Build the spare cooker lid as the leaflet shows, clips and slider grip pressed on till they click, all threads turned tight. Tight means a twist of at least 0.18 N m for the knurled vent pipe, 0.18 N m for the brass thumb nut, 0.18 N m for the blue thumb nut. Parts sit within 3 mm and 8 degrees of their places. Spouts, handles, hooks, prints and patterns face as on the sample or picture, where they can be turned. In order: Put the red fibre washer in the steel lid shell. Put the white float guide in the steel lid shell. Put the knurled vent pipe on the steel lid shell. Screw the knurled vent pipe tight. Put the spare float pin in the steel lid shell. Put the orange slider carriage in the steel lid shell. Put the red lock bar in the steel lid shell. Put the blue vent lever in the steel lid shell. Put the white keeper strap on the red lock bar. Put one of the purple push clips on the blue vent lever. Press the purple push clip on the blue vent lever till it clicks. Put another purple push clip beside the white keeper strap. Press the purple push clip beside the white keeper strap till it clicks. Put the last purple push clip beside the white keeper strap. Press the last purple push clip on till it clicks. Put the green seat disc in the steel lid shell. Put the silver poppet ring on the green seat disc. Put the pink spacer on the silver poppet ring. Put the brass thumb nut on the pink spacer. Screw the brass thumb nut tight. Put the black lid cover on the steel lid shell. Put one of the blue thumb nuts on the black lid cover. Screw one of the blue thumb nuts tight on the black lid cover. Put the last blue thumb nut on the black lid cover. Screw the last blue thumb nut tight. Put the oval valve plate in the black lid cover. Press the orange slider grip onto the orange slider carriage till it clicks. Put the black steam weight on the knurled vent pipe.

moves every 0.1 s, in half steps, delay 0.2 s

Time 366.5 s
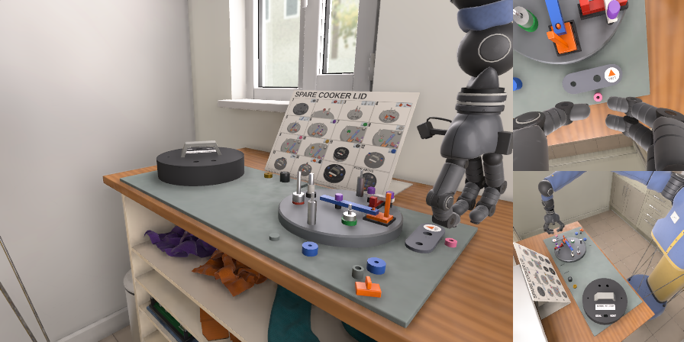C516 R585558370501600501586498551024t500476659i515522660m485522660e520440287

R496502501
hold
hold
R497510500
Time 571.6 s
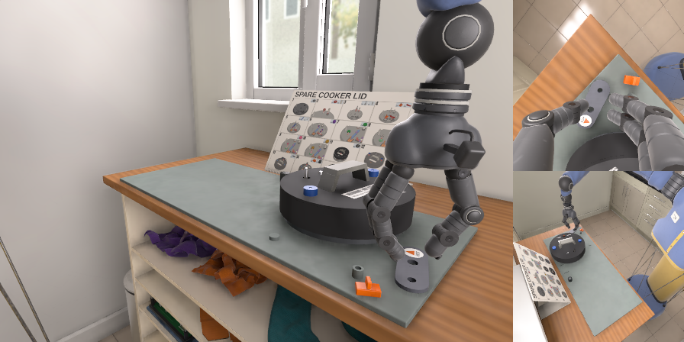C516 R557555350496600500401496517033t500472677i515527678m485527678e509430262

R503502511499524496500
R497500503
hold
hold
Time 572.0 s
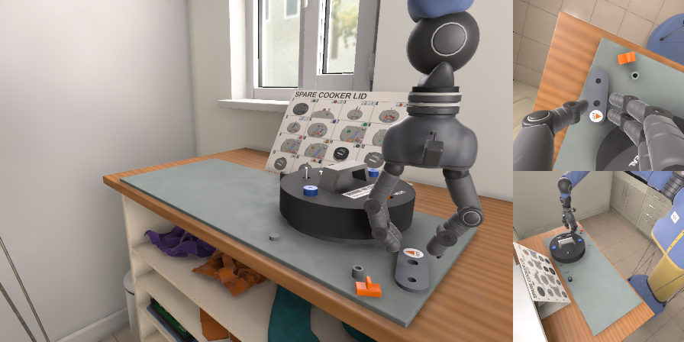C516 R559556354500600500411500545033t500472677i515527678m485527678e510432265

R497510503
R497524503
R499526501
R497518500
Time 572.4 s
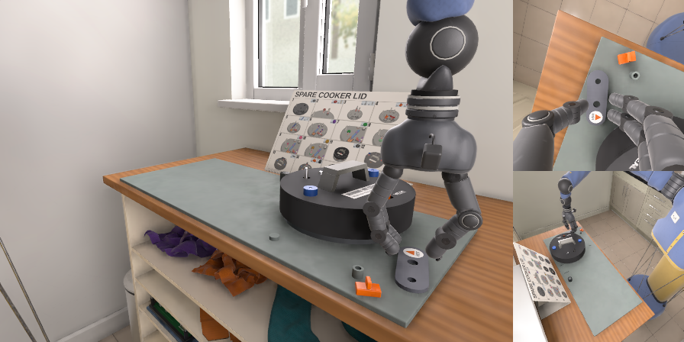C516 R559558354500600500411500545033t500472677i515527678m485527678e511433265

R496508501e501504501
hold
hold
R497496500
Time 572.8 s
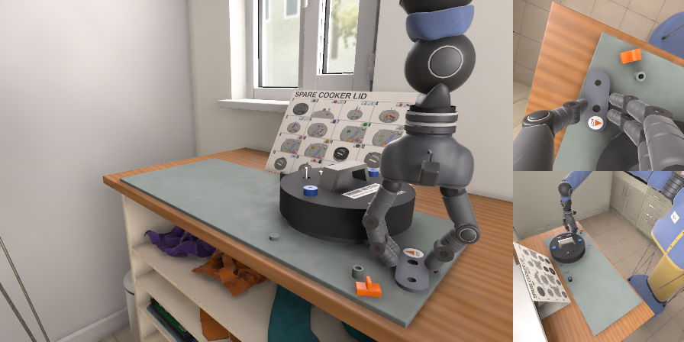C516 R559562354500600500411500545033t500472677i515527678m485527678e511435266

Rt500505500i500496500m500495500
Ri500495500
Rt500505500i500495500m500495500
Rt500505500i500495500m500495500
Rt500505500i500495500m500495500
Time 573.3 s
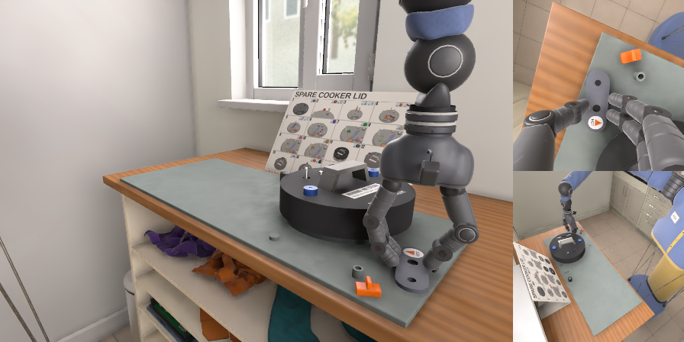C516 R559562354500600500411500545027t500475677i515525678m485524678e511435266

Rt500505500i500495500m500495500
Rt500501500i500499500m500498500
Rt500504498i500497499m500496498
R497496500t500506497i500496498m500495498
R497484500
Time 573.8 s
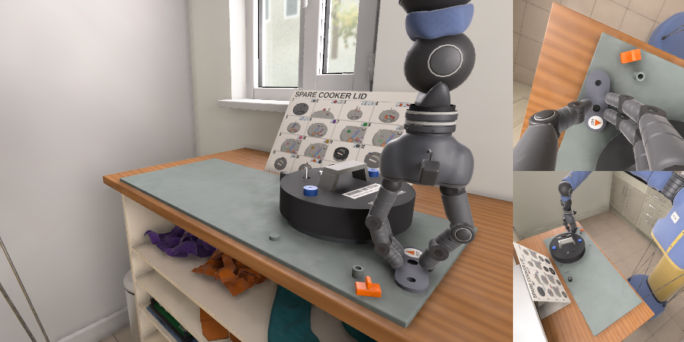C516 R559562354500600500411500545019t500478678i515520679m485520679e511435266

R497464500
R497440503
R496418507e490468493
R488402528500508500500e495456513
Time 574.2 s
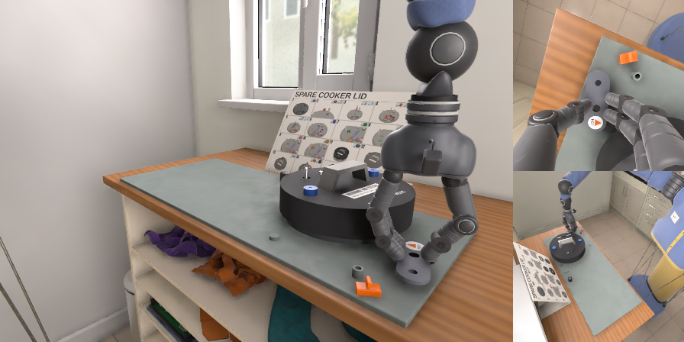C516 R559557354500600500411500545020t500478677i515520678m485520679e511434265

R477398555500516500500e502454531
R467422587499520501500e515464560
R459450611499522501500e520456585
R456470622500522500500e520452600
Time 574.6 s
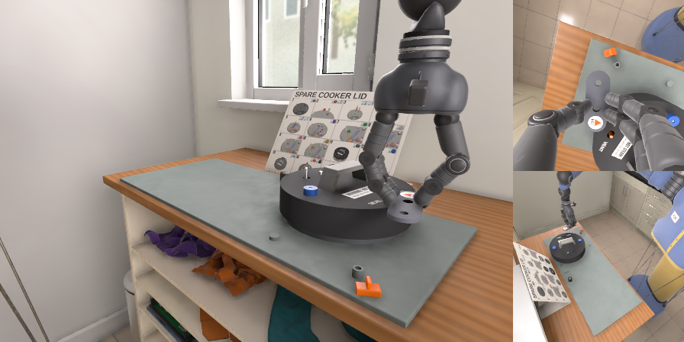C516 R556538362501600500415500552020t500478677i515520678m485520679e509424267

R454474623500522500500e520466600
R451476623500522500500e521484601
R453478622500522500500e518492601
R453480622501520501500e511482605
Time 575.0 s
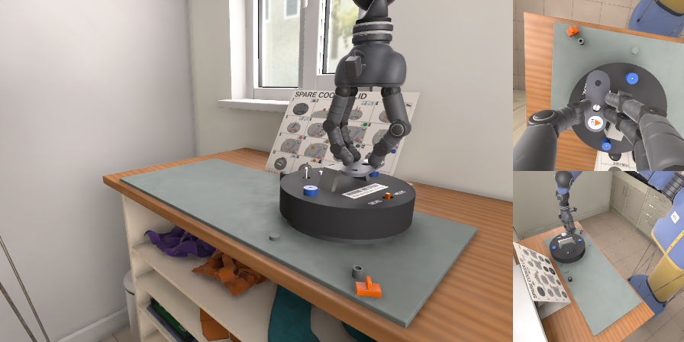C516 R547531388500600499424501566020t500478677i515520678m485520679e513415287

R454486615501520501500e501468606
R462508594501516499500e503486591
R473530567501512499500e510518563
R486540535e513532531
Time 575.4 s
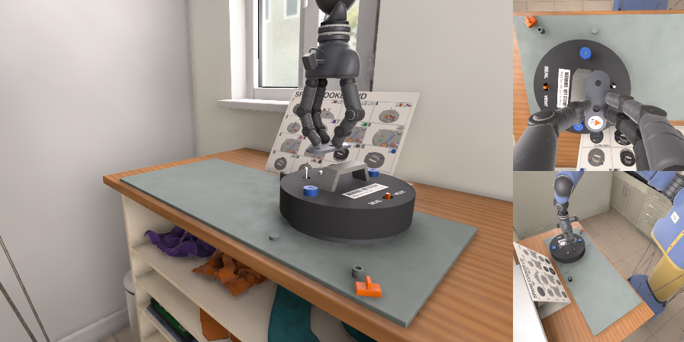C516 R538529413500600499436501576020t500478677i515520678m485520679e516409311

R494538511e511530512
R497524500e507520502
R496510498
R496502501
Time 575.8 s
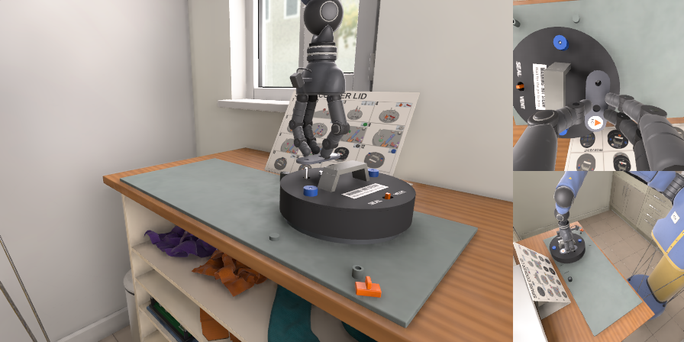C516 R536537420500600499439501579020t500478677i515520678m485520679e517413320

hold
hold
R497498500
hold
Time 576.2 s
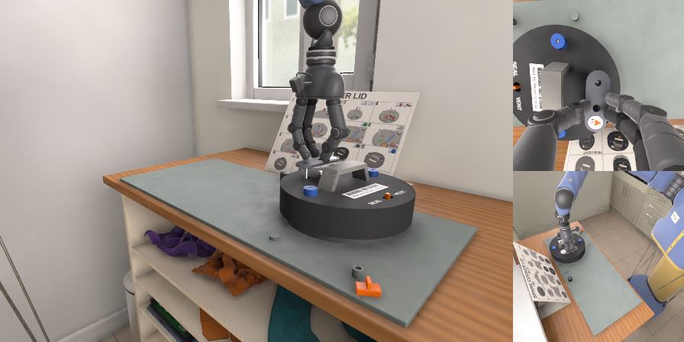C516 R536538420501600499438501579020t500478677i515520678m485520679e518414320

hold
hold
R497500500500502500500
R499502499500504500500
R499502499
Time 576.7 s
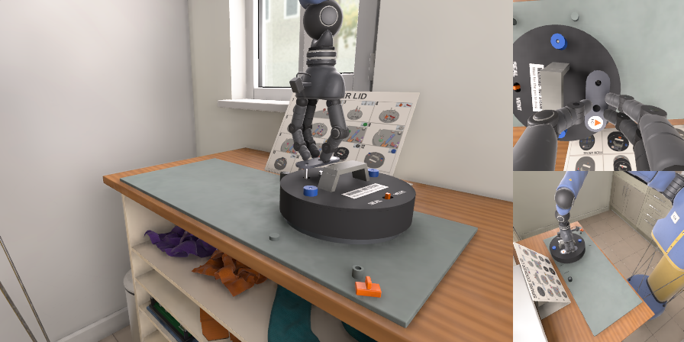C516 R536538420500600500438501579020t500478677i515520678m485520679e518414320

R499500501
R499500501
R499502501
R497504500
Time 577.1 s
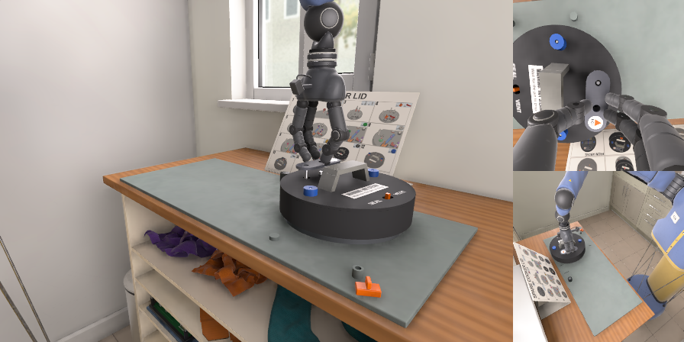C516 R536539420500600500440500580020t500478677i515520678m485520679e518415320

R496504501
R496506501
R496506501
R499506501
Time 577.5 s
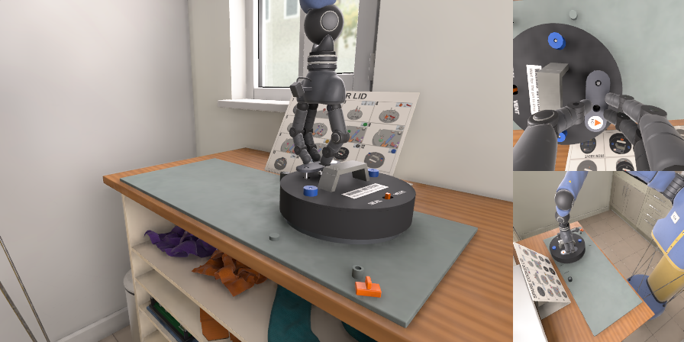C516 R536541420500600500440500580020t500478677i515520678m485520679e518415320

R499506501
R497506500
R497506500
R496506501
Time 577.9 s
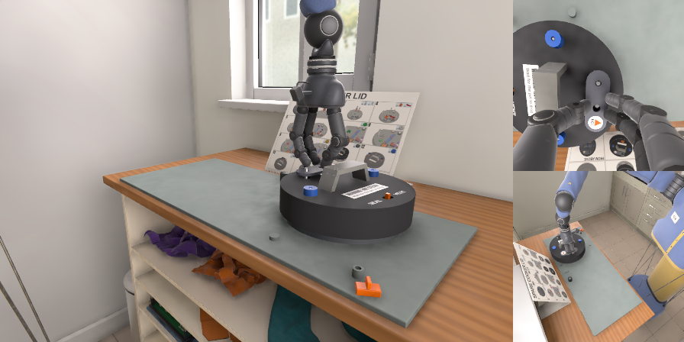C516 R536543420500600500440501580020t500478677i515520678m485520679e519417320

R496506501
hold
hold
hold
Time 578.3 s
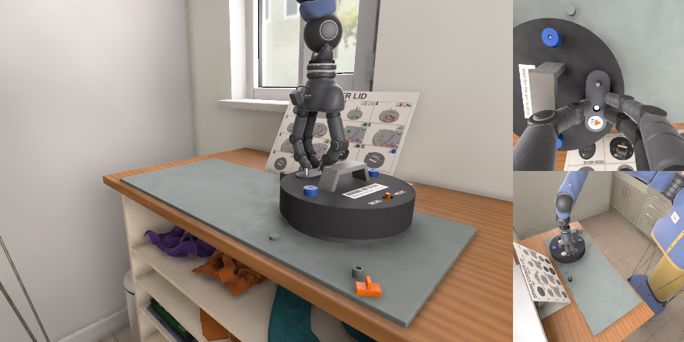C516 R536545420500600500440501580020t500478677i515520678m485520679e519418321

Rt500505498i500497499m500496498
Rt500502499i500500499m500499499
Rt500498500i500503500m500503500
Rt500496500m500504500
Ri500503500
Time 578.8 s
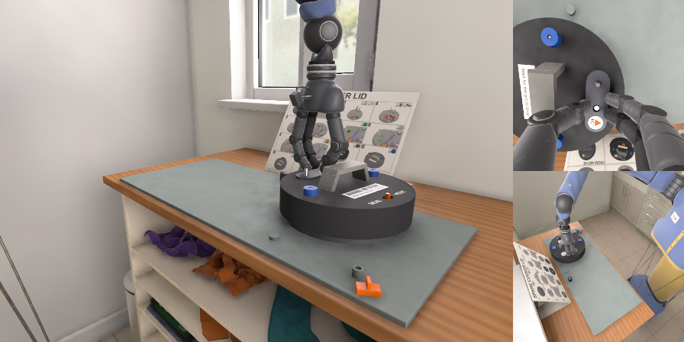C516 R536545420500600500440501580020t500478677i515520678m485520678e519418320

Ri500502500
hold
hold
hold
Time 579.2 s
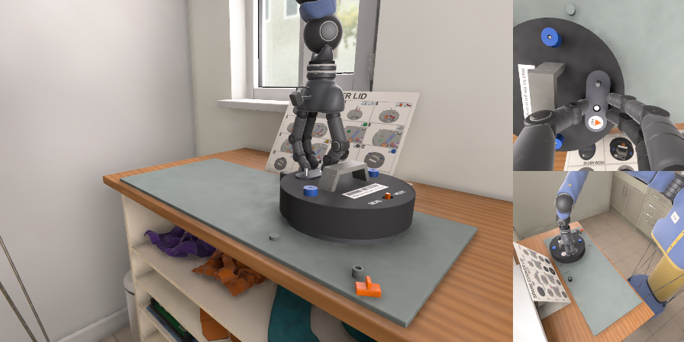C516 R536545420500600500440501580027t500474677i515524678m485524678e519418320

R497496500
R497486500
R497468500
R496444496500498500500e490470490
R498424486500494500500e485456478
R500430456500482500500
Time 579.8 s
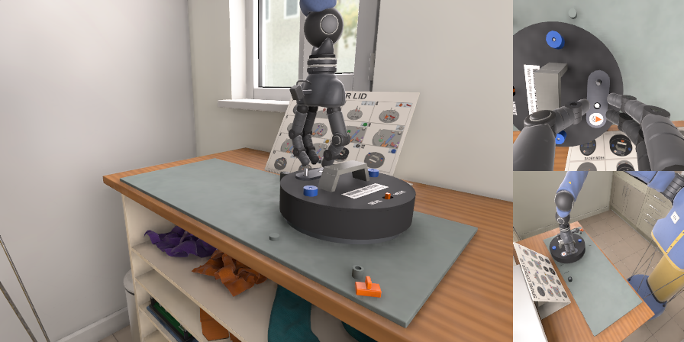C516 R536541420500600500440500580027t500474677i515524678m485524678e519417320

R501462414500470500500
R502498383500462500500e487498394
R503522373499458501500e486510389
R503534376499458501500e484520393
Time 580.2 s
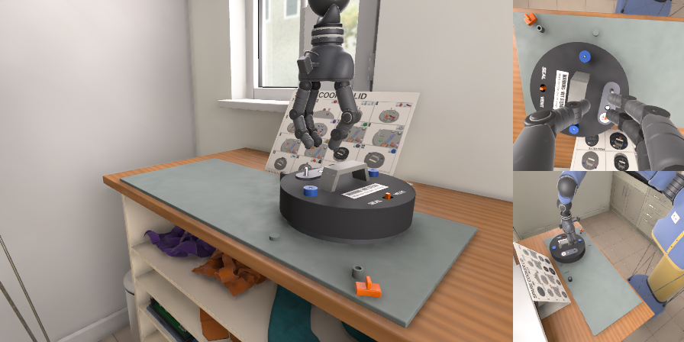C516 R536530406501600500427500569027t500474677i515524678m485524678e515409308

R502538377499458501500e482524393
R502538377499458501500e479528393
R502536377499460501500e475530395
R502536377500460500500e469532397
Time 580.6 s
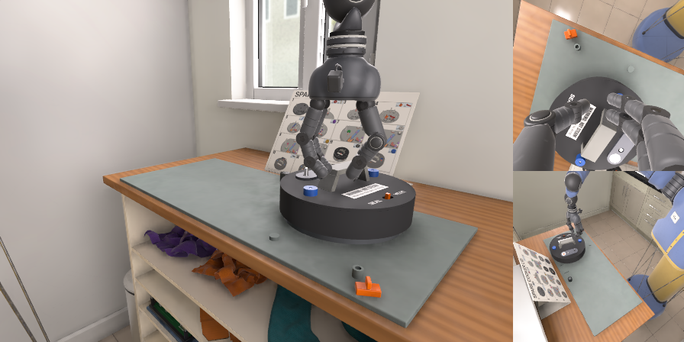C516 R537538379500600501409499542027t500474677i515524678m485524678e511411283

R502536380500460500500e466534400
R500536390499462501500e469552406
R501536405497466500500e474564417
R500536431497476500500
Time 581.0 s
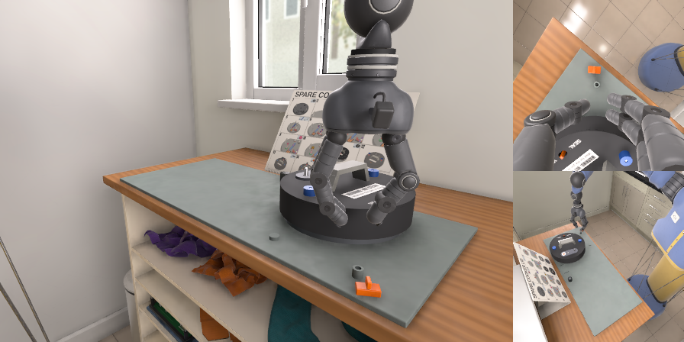C516 R538546352499600501401499513027t500474677i515524678m485524678e504418260

R500532459497486500500
R499524482499492499500
R499508496
R497498500
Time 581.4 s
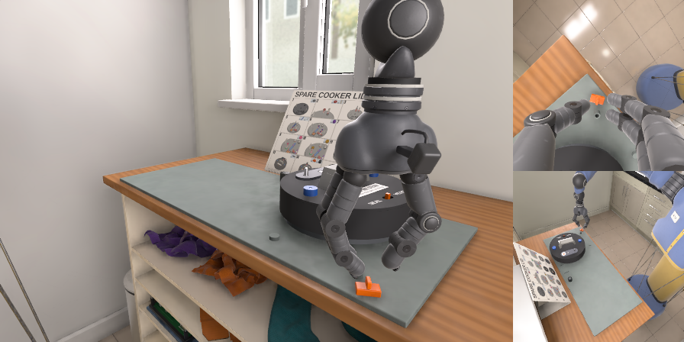C516 R538554339498600500400498497027t500474677i515524678m485524678e499428247

hold
hold
R497512503t500502499i500499500m500498499e504520499
R497526503t500505498i500497499m500495498e507540496
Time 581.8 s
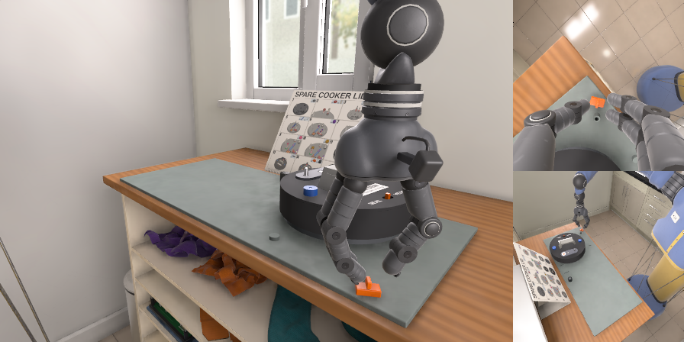C516 R538555338499600500400499496027t500474677i515524678m485524678e499429246

R499528501t500502500i500499500m500498500e507536499
R499518501t500504499i500497499m500497499
R496508501t500506498i500495499m500495499
Rt500501500i500499500m500499500
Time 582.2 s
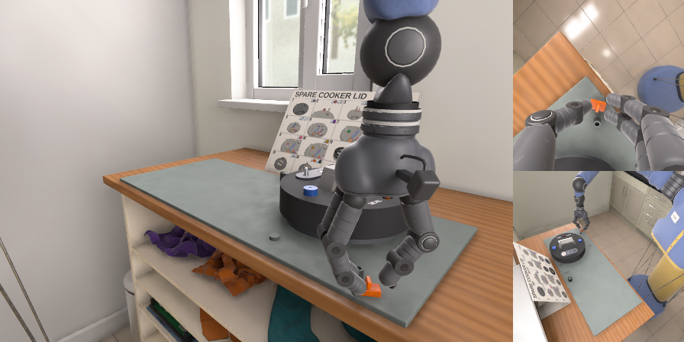C516 R538560338498600500400498496022t500477676i515522678m485521678e500434246

Rt500502500i500498500m500498500
Rt500496502i500502501m500503501
Rt500501501i500498501m500498501
Rt500502501i500497501m500497501
Rt500504500i500496500
Rt500504500i500495500m500495500
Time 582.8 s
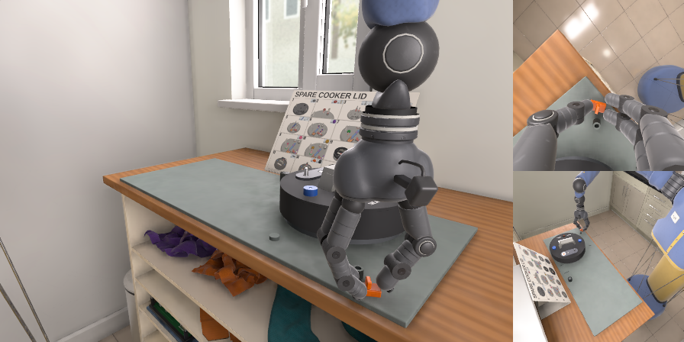C516 R538561338499600500400499496019t500479676i515520678m485520678e500434246

Rt500504500i500495500m500495500
Rt500504500i500495500m500495500
Rt500499500i500495500m500499500
Ri500495500
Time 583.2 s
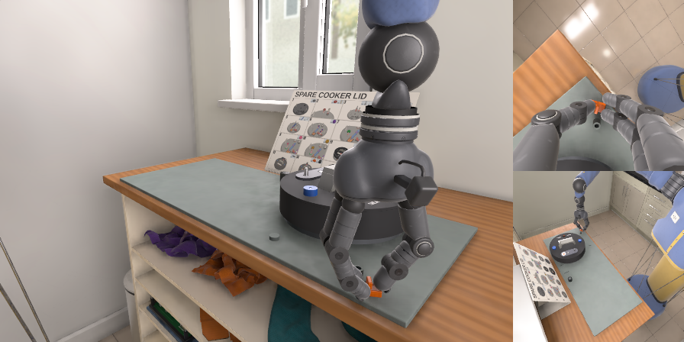C516 R538561338499600500400499496009t500483676i515515678m485515678e500434246

Ri500495500
Rt500503500i500499500m500497499
Rt500506498i500499498m500495498
Rt500509497i500497497m500493497
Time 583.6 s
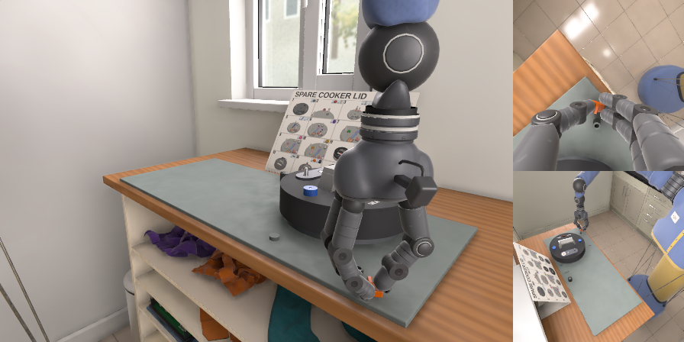C516 R538561338499600500400499496007t500483677i515510678m485514679e500434246

R499494501m500492497
R499484501
R498470504i500499500
R502454517500490500500
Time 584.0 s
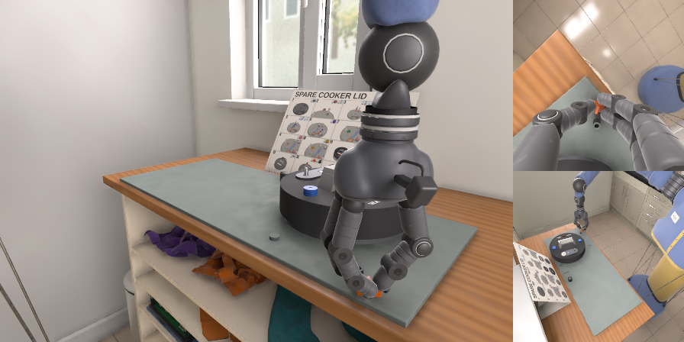C516 R538561338499600500400499496004t500484676i515507676m485515679e500434246

R510442534499478501500
R524440560499466501500
R533444584500456500500e535456580
R538450599499450499500e538456596
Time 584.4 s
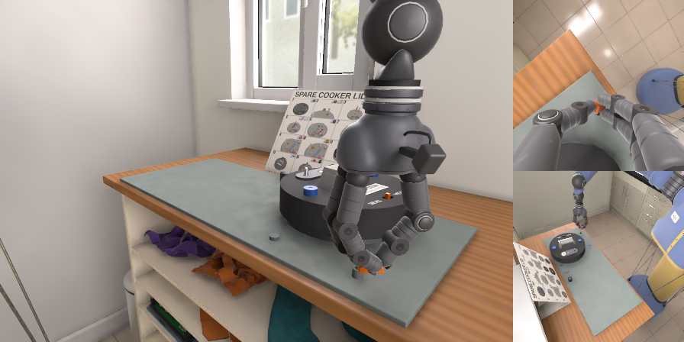C516 R540552342498600500401498489004t500485676i515506676m485516679e501431249

R541454604499446499500e537458603
R541458602500448500500e531464603
R540460597501450499500e526468597
R533468584501458499500e520478585
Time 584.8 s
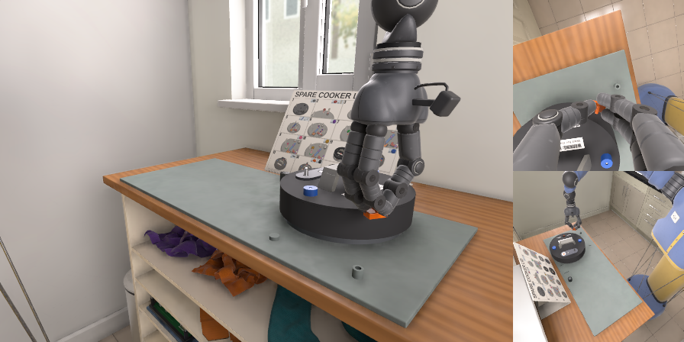C516 R549542362498600499411498454004t500485676i515506676m485516679e509421269

R526478571501466499500
R517498547501478499500
R509510527501488499500
R503510511
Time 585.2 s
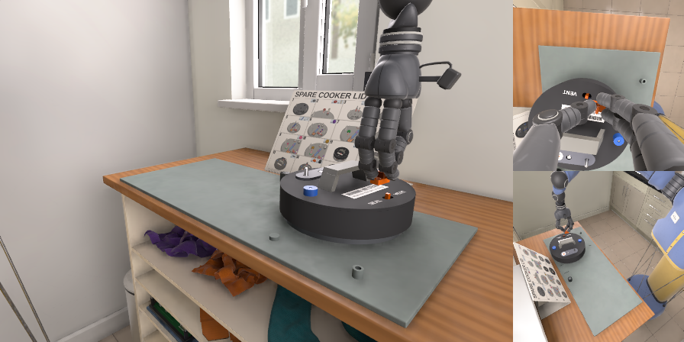C516 R557536380498600499431498428004t500485676i515506676m485516679e513414288

hold
hold
hold
hold
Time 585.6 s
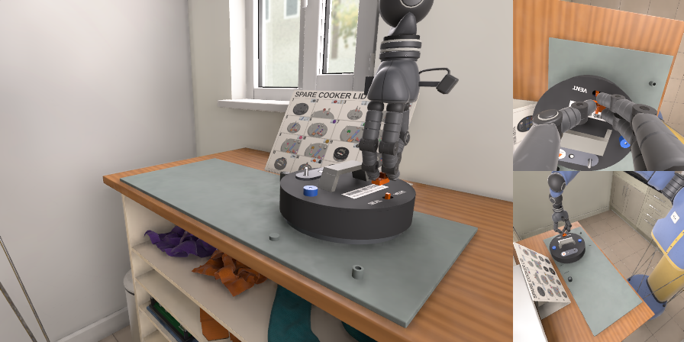C516 R559538384499600499435498424004t500485676i515506676m485516679e515415292

R504506496500502500500
R512512489500506500500
R513514488
R509508492499504499500
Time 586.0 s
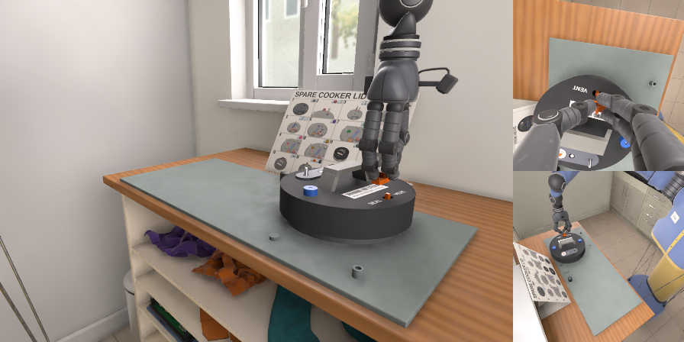C516 R559538384499600499434499425004t500485676i515506676m485516679e515416292

R503504497
hold
R497496500
hold
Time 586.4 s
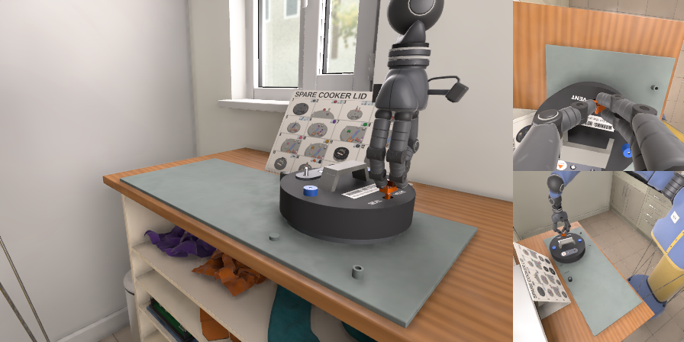C516 R562541382499600499432498427004t500485676i515506676m485516679e515417291

hold
hold
hold
R499500501
R499502501
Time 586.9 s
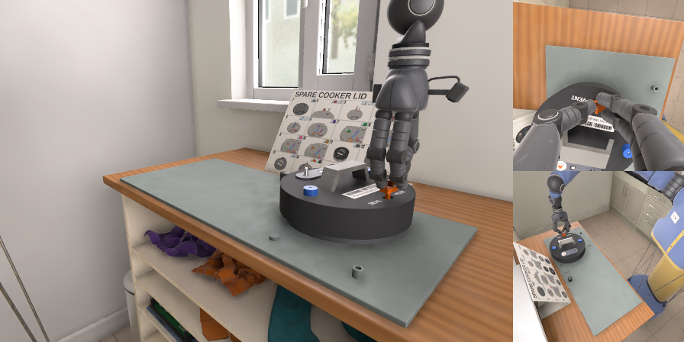C516 R562541381499600499432499427004t500485676i515506676m485516679e515417291

R496502501
R496502501
R496500501
R496502501
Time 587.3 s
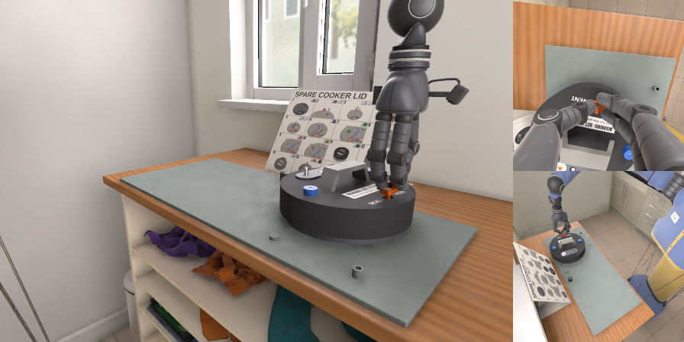C516 R562542382499600499432498427004t500485676i515506676m485516679e516418291

R496506501
R497506500
hold
hold
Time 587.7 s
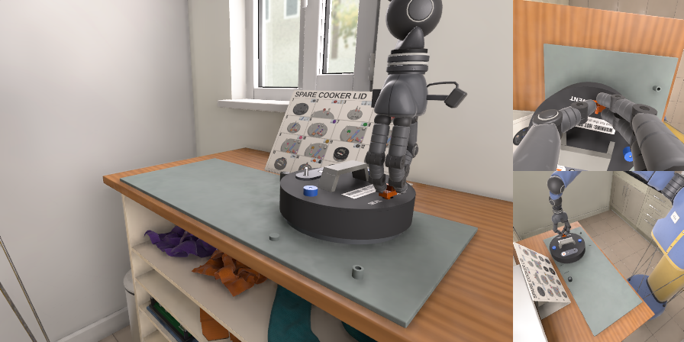C516 R561543382499600499432498427004t500485676i515506676m485516679e516419291

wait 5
Rt500510496i500498499m500489496
Rt500518491i500491496m500482492
R499502501t500527486i500485493m500475489
R499506501m500474488
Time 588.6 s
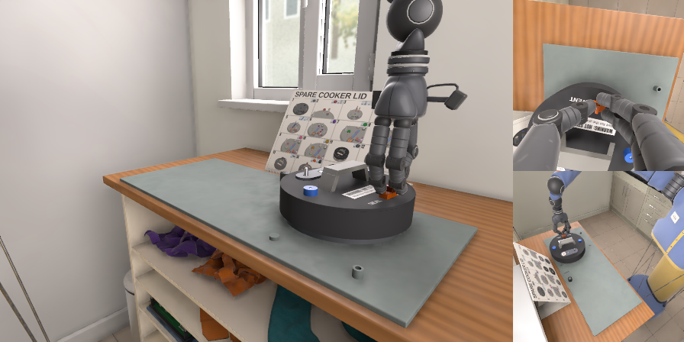C516 R562544382499600499432498427003t500485676i515505675m485516679e516419291

R499512501t500526486
R497516500
R497520500500500500500
R496524498
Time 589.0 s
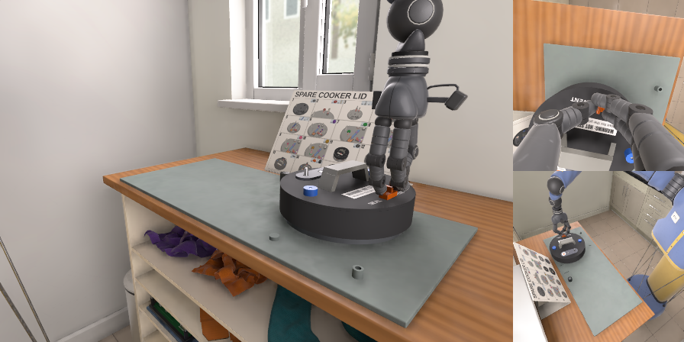C516 R562544382499600499432499427000t500487675i515497672m485518680e516419292

R496528498
R496530498
R496530498
hold
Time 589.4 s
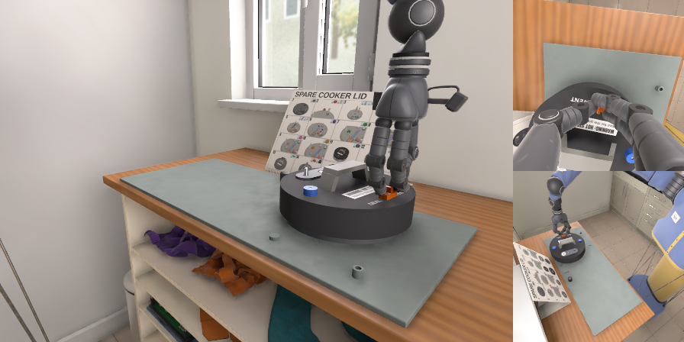C516 R562544382498600500432499427000t500487675i515497672m485518679e516420292

hold
R496522498t500520490i500497498m500475490
R496512498t500515493i500501500m500479493
R496502498t500512495i500503501m500481494
R497494500t500510496i500503502m500483495
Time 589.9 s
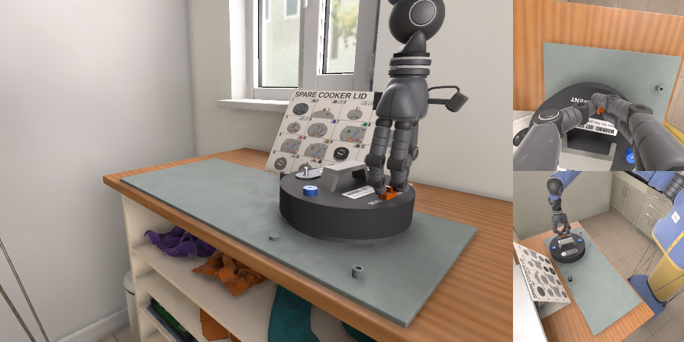C516 R562544382498600500432498427000t500487675i515498672m485519679e516420292

R494492500t500509497i500503502m500485495
Rt500508497i500504502m500486495
R494494500t500507497m500487495
Ri500503501
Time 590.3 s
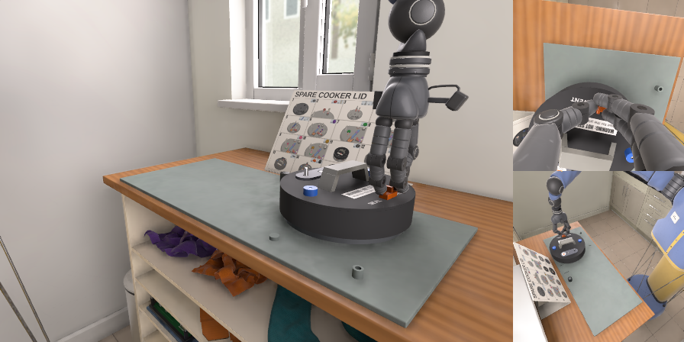C516 R562544382498600499432498427000t500487676i515501674m485518680e516420292

Rt500506497m500488496
hold
Ri500502501
Rt500501499i500506502m500494497
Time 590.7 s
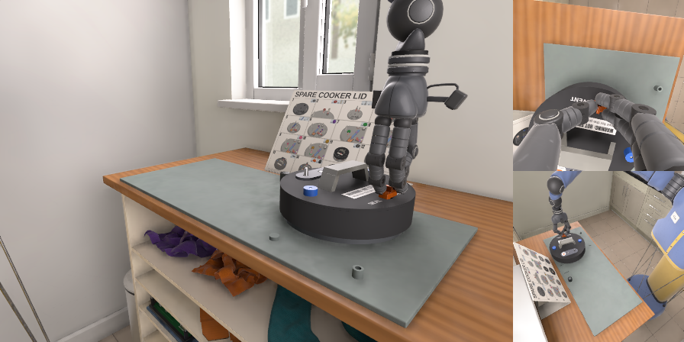C516 R562544382499600499432499427002t500486676i515504675m485517680e516419291

Rt500493500i500515503m500503498
Rt500487500i500520502m500509498
Rt500487501m500511500
Rt500491501
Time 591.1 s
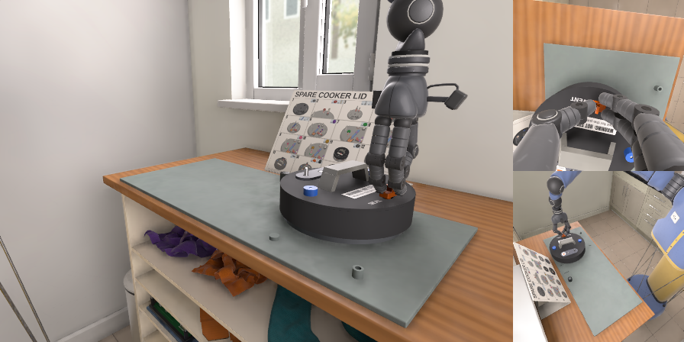C516 R562544382499600499432499427009t500483676i515513677m485516678e516419291

Rt500497500
Ri500502500m500501500
hold
R497496500
R497492500
R496478501
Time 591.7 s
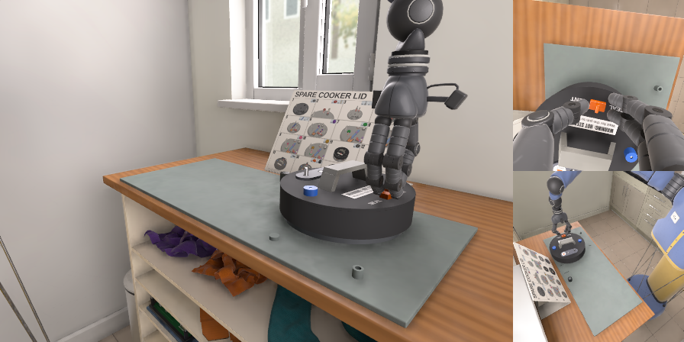C516 R562544382499600499432499427031t500473676i515526678m485526678e516419291

R496460504
R494438508
R488426519e490464512
R470440553e497468541
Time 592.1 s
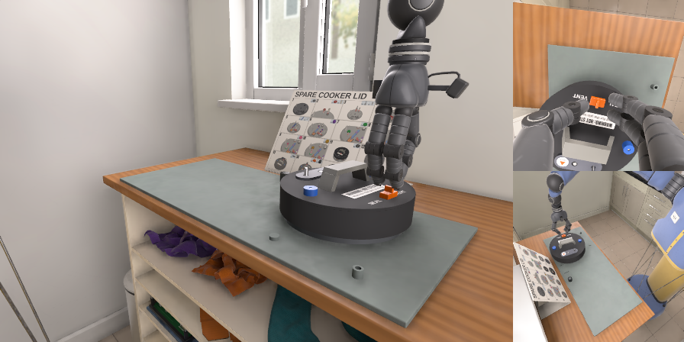C516 R562538382499600499432499427031t500473676i515526678m485526678e515417291

R454468588e507482565
R446500606e515502582
R445524607e517514588
R443534606
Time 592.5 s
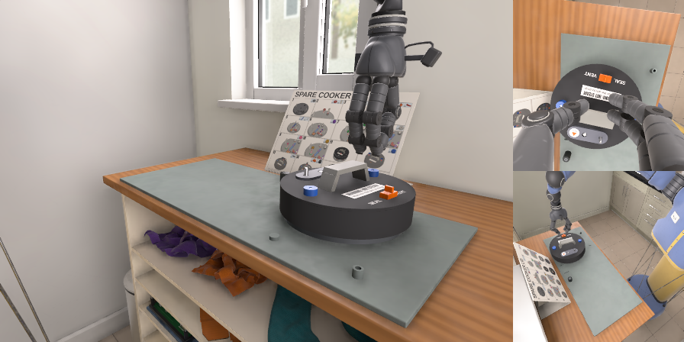C516 R555528396499600499432499427031t500473676i515526678m485526678e514410298

R442532607
R441532606
R442532607500500500500e506524599
R442534607e501524603
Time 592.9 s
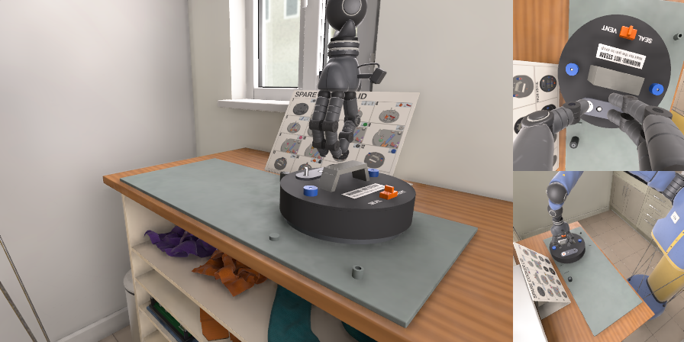C516 R543536419499600498432498427031t500473676i515526678m485526678e518413318

R443534609e499530603
R445532605e494530599
R445532602
R452532586
